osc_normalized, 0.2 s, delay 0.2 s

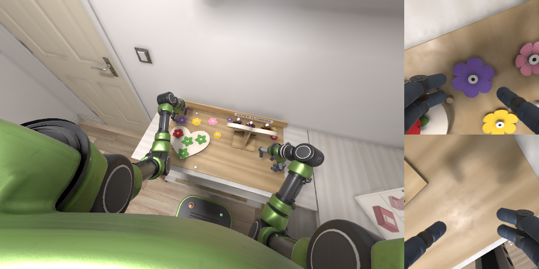R 434 -245 111, 1 1 -100, -55 -84 -1, 62, tips 0 -40 139, 12 39 140, -12 39 140. L 628 322 48, 0 -1 -100, 91 -42 0, 61, tips 0 40 139, 12 -39 140, -12 -39 140. Base. Camera 99 19 811, 49 14 -86, 28 -96 0

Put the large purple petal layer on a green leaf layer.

[0.000, 0.000, 0.000, 0.000, 0.000, 0.000, 0.02, 0.000, 0.000, 0.000, 0.000, 0.000, 0.000, 0.000, 0.000, 0.000, 0.000, -0.002, 0.000, 0.000, 0.000, 0.000, 0.03, 0.000, 0.000, 0.000, 0.000, 0.000, 0.000, 0.000, 0.000, 0.000, 0.000, 0.000, 0.000]
